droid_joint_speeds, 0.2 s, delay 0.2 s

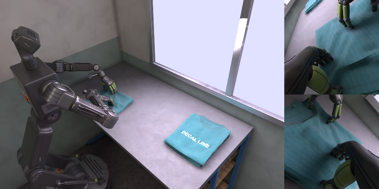R joints 42 27 -83 114 9 -80 74, 386 -17 25, 1 1 -100, 98 21 1, 70, tips 15 4 124, 21 89 126, 4 89 125, -13 89 122, -28 91 108. L joints 51 35 -65 74 89 -56 -52, 517 130 28, 0 -1 -100, -24 97 -1, 70, tips 15 -4 124, 21 -89 125, 4 -89 125, -13 -90 122, -28 -90 109. Torso joints 461. Base. Camera -159 -1192 1061, 49 63 -60, 75 -65 -7

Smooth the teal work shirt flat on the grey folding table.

[0.14, 0.17, 0.02, -0.11, 0.29, 0.40, -0.37, 0.27, 0.000, 0.000, 0.000, 0.000, 0.000, 0.000, 0.000, 0.000, 0.000, 0.000, 0.000, 0.000, 0.000, 0.000, 0.000, -0.04, 0.06, -0.03, 0.17, -0.27, 0.19, 0.54, 0.27, 0.000, 0.000, 0.000, 0.000, 0.000, 0.000, 0.000, 0.000, 0.000, 0.000, 0.000, 0.000, 0.000, 0.000, 0.000, 0.000, 0.000, 0.000, 0.00]
